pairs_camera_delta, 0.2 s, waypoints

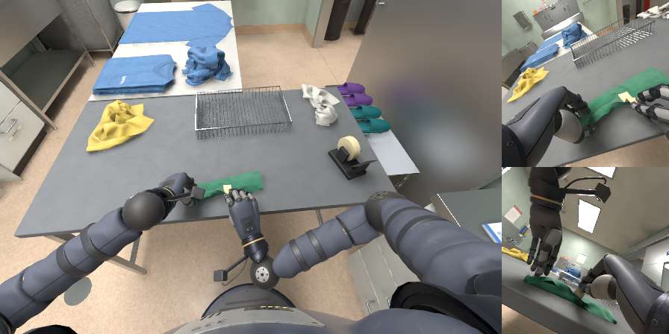R -67 87 612, -40 -40 83, -9 -88 -46, 0, tips 12 43 125, 19 49 125, 3 50 127, -12 47 122, -27 49 109. L -169 86 625, 22 47 85, 21 83 -51, 20, tips 15 -29 124, 21 -64 125, 4 -64 125, -13 -65 122, -27 -67 110. Base. Head -6 54. Camera 1437, 0 -58 -81

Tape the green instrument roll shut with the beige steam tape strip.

R: position x=+0 y=+0 z=+0 thumb thumb_x=+6 thumb_y=+24 thumb_z=-9 index index_x=+0 index_y=-12 index_z=-5 middle middle_x=+2 middle_y=-9 middle_z=-5 ring ring_x=+0 ring_y=+1 ring_z=+0 little little_x=+0 little_y=+0 little_z=+0 | L: position x=-4 y=-5 z=-1 rotation rx=-1.0 ry=-0.3 rz=-0.4 grip=+36 thumb thumb_x=+0 thumb_y=+21 thumb_z=+0 index index_x=+0 index_y=-21 index_z=+0 middle middle_x=+0 middle_y=-16 middle_z=+0 ring ring_x=+0 ring_y=-19 ring_z=+0 little little_x=-1 little_y=-20 little_z=+0 | base forward=+0 left=+0 turn_left=+0.0 | head pan=-0.2 tilt=+0.0
